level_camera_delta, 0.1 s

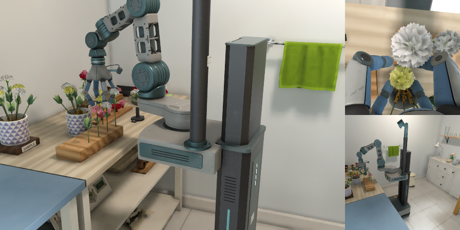R -306 434 1517, 4 100 -9, -88 -1 -48, 57, tips 0 -39 156, 37 0 156, 0 38 156, -37 0 156. Base. Camera 1385, 0 31 95, 100 -1 0

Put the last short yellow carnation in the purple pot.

R500513500500500500493t500508501i498500501m500498501r502500501 B500500500
